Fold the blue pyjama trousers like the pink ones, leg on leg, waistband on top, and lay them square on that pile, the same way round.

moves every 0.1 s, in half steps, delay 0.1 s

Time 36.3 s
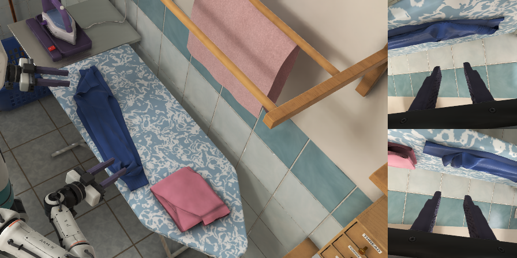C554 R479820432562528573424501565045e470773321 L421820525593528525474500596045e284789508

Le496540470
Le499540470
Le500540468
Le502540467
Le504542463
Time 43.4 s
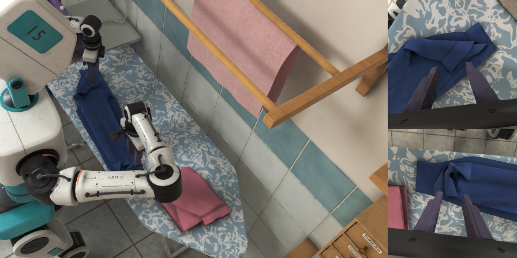C554 R490833447500600500446500584036e514748378 L442834541500600500512500599054e370782556

R493508501 L500508496500516500500
R497504501 L499504497500510500500
L501502498500504500497
L500500500500500500497
L500500500500498500497
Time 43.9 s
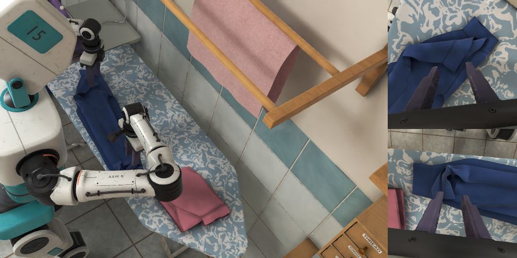C554 R489834447500600500446500584036e514748379 L442836540500600500523500597054e370783556

R500500500
hold
hold
hold
R503512495502502501497 L498512492500496500491
R506526490 L494524485500490500488
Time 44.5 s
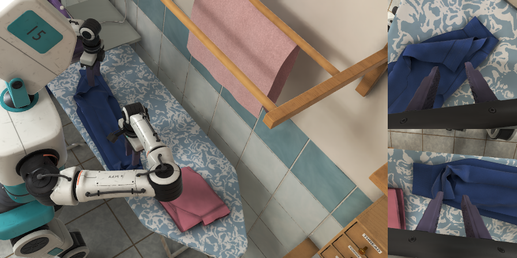C554 R489834447500600500446500584036e514749378 L442836540500600500522500598042e370783556

R504532493 L495526488500492500500
R503528499 L499524497500496500500
R500524500 L500522500
R500518500 L500516500500498500500
R500510500 L500508500
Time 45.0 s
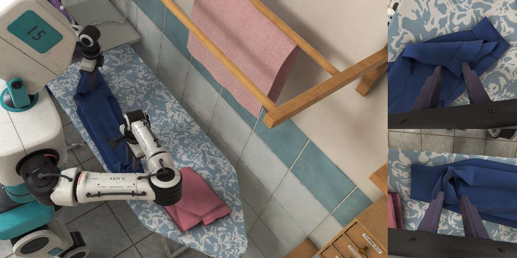C554 R490842446500600500446499584033e515753378 L441843538500600500517500599039e369785555

R500504500500500500495 L500502500500500500493
R501500498 L501500503
R502500497500500500490 L502500505500500500490
R503500495 L501500507500500500495
R503500495500500500495 L501500507500500500490
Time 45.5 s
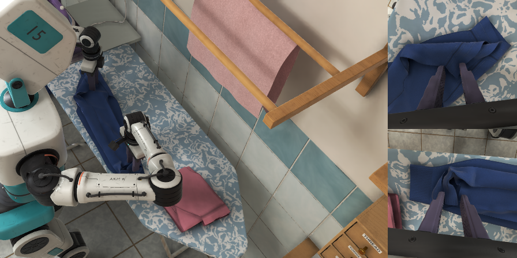C554 R490843445500600500446499584023e515753377 L442844539500600500517500599027e369785555

R503500495 L501500507
R503500495500500500494 L502500508500500500495
R505500496 L502500508
R505500496500500500497 L502500505500500500495
R503500495 L502500505
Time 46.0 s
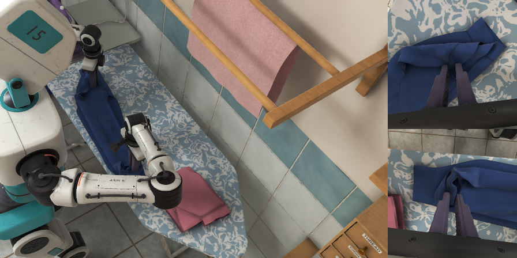C554 R491843444500600501447499584008e515753376 L442844541500600500517500599008e369785555

R503500495500500500495 L501500507500500500495
R502500497 L501500507
R502500497 L502500505
hold
hold
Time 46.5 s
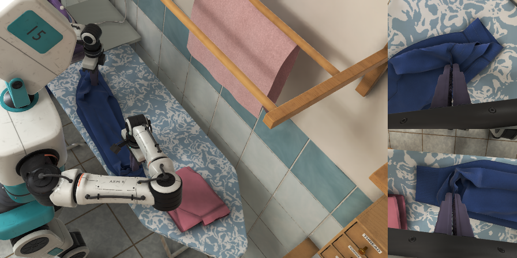C554 R491843443500600501447499584003e515753374 L442844542500600500517500599004e369785555

hold
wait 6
R498494499500496500500 L497496501501500498500
R497488496500490500500 L496490503499500497500
R497484496500488500500 L495488502500500496500
R499484497500488500500e497484496 L495486502498498495500
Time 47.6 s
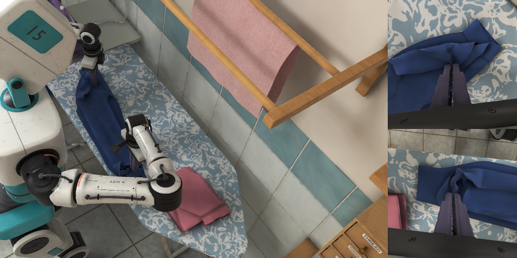C554 R491841442500600501443499582003e515752374 L442842543501600500517500599004e367783555

R498484495499486497500 L495486502498498495500
R498484495499484497500 L494486503498498495500
R498484495501484498500 L494486503499498493500
R498486495501482498500 L494486503499498493500
R498488495501480498500 L492488502499498493500
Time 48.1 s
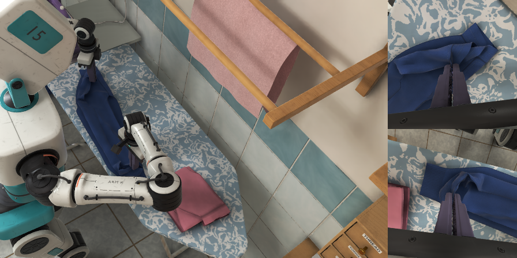C554 R491837441501600501431500573003e514749372 L440838543508600499515500599004e361780555

R498488495501478498500 L491490504498498492500
R498490492503476499500 L490492506499498490500
R496492491504474497500 L488494505499498490500
R496494491505472496500 L489496503499496490500
R496494491505468496500 L490496506499496490500
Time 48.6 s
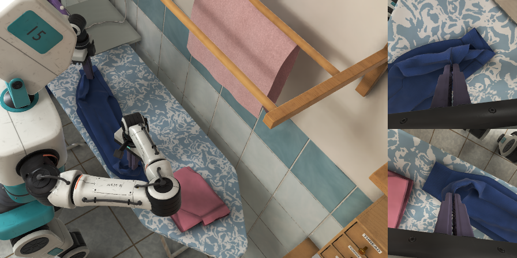C554 R490834439503600504417500555003e513749367 L437836544516599498513499599004e351774554

R497494489506466497500 L490496506498496487500
R497494489508466498500 L488496505499496486500
R497496489510466499500e490498460 L487496507499494486500
R497496489511466497500e488502459 L485498506499494486500
R499496490511468497500 L485498506499494486500
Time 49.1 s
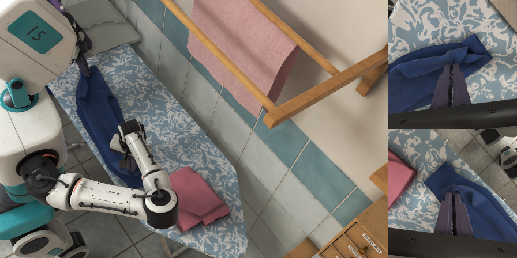C554 R489832436503599513403500526003e511749357 L434835546528596498508499600004e339763550

R500500488513470498500 L487496507499494486500
R501500487514472499500 L487498507499494486500
R502500488514474499500 L485498506499492486500
R501502489516474500500 L485496506499492486500
R500504488518474501500 L485498506499494486500
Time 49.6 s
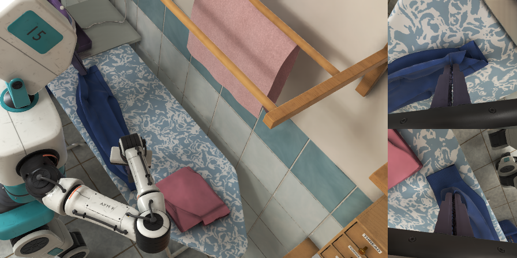C554 R489832433500596527400500498003e506754341 L430834547541591500501499600004e330749543

R501506487520474502500 L487498507501494487500
R501506487521476503500 L487498507500492488500
R502504488520478505500 L487500507500492488500
R501504489520482505500 L487502507500494488500
R501506489520486505500 L488504505501494489500
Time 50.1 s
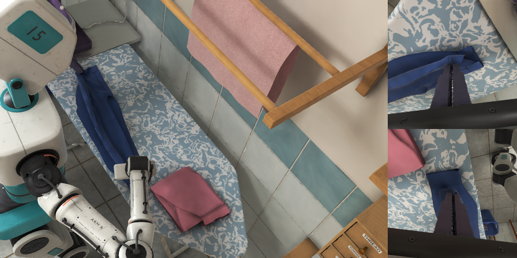C554 R490833430489589543403500476003e494761325 L427834549553585503495500600004e325741537

R501506489520488505500 L488506505501492489500
R501506489519490506500 L487506507501492489500
R501506489517492507500 L487506507501494489500
R501506489517492507500 L487508507500494491500
R503508490518492505500 L488508505500494491500
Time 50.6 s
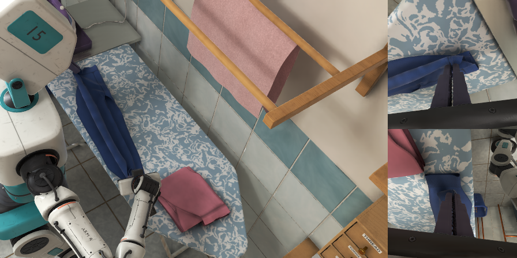C554 R490835427479579558406499466003e485764317 L424836550561579507489500599004e323738533

R502508492516492504500 L488508505502492492500
R502510492515492506500 L490508506502492492500
R502510492515494506500 L490508506502494492500
R502508492515494506500 L490508506501494494500
R502508492513494505500 L491508504501494494500
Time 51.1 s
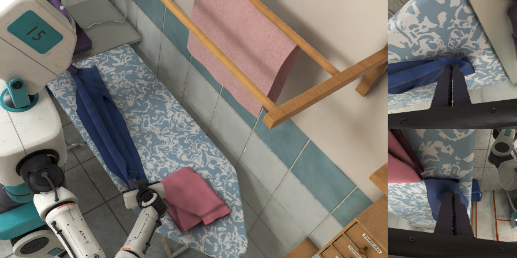C554 R490838425470568567408500460003e483764315 L421838551567573512483500598004e319741530

R504508493511496504500 L493508505501494494500
R503508495511496504500 L493506505503496495500
R501506494510496503500 L493506505502496497500
R502502497505498503500
R501502498
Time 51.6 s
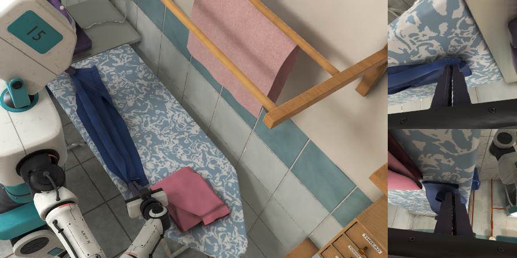C554 R491839423465559573410500457003e483765315 L419840552570570515479500598004e315747527

hold
hold
R504486505 L506492506502498501500
R509474512499496497500 L516482509501496503500
R512466516 L522476510500496504500
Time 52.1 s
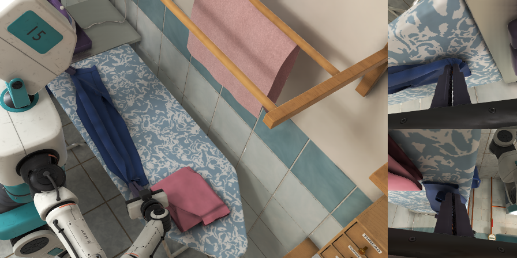C554 R492838424464558573410500456003e484765316 L420839552570570516478500597004e314747528

R515462518500496500500 L525476509499494506500
R521460521500494500500 L528476511499494506500
R524460523 L533474514499494506500
R529458526500496500500 L536476518500494509500
R531458526500496500500 L535474519500492509500
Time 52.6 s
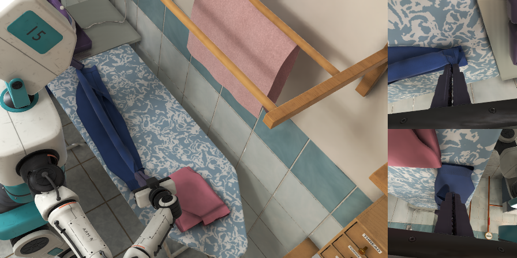C554 R497827430462559571412500452003e489764320 L428832556564574518473500596004e318751533

R536456529500496500500 L536476522497492510500
R542458531500496500500 L536478525497492510500
R546462533500496500500 L538482526498492512500
R549468532500496500500 L538488526498490512500
R549478532 L538494526496490511500
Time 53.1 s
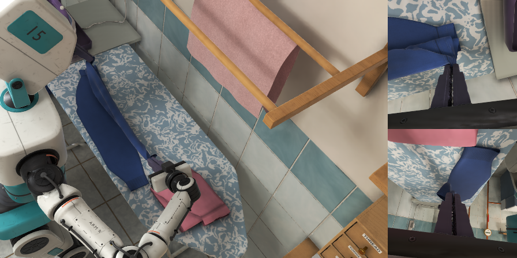C554 R508816438458559569414500449003e499762330 L438826562555581521466499594004e330758544

R547488531501498498500e531478547 L537500523497492510500
R547494531501498498500e531480547 L536502522497492510500
R548494529e528490545 L533504523497492510500
R544498527500498500500e526506544 L530504519497492510500
R541498525e521514539 L527504517497492510500
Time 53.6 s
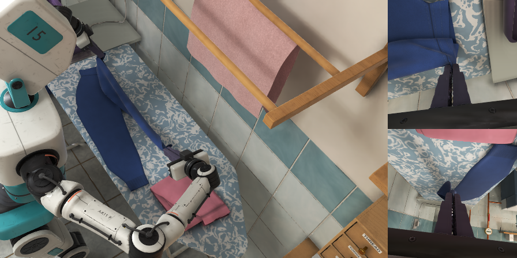C554 R521813447457559569415500447003e507759343 L448827568545587521458500591004e345765553

R536500522e519518536 L523506515498494508500
R530500519e514514528 L520506513497496505500
R517500510e507508516 L511502509
L503500502
hold
